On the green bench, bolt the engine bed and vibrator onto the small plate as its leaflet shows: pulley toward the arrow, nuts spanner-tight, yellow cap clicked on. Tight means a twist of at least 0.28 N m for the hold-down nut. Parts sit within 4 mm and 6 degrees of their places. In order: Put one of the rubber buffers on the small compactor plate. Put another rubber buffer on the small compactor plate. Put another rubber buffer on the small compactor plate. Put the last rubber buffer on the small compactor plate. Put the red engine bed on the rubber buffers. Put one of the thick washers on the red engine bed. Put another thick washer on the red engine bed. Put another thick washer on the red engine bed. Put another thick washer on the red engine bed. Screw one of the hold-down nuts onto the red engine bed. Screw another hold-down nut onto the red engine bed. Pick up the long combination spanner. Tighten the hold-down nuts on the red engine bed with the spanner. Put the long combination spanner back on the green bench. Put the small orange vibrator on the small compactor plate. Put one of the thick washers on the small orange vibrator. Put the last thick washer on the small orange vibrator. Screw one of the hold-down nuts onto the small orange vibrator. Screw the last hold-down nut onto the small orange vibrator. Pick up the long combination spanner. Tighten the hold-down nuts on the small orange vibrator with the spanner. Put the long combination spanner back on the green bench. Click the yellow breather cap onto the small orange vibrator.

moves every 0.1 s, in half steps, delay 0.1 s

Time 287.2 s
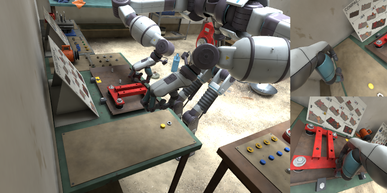C535 R507639486500600501400500502010t524536633i526580635m509554593e467553572 L525607385499600500593501537016t524467633i526416635m509446593e662537380

R500498468498502499500
R517500491
R527500529e500502509
R506500550e492492535
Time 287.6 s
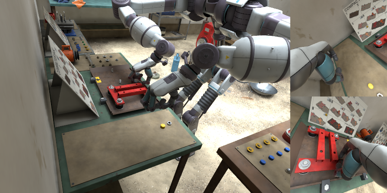C535 R508638483500600500400500503010t524536633i526580635m509554593e468554569 L524607385499600500593501537016t524467633i526416635m509446593e662537380

R480500551e489488551
R467500518e493490533
R465498473e499488497
R493502448e505500462
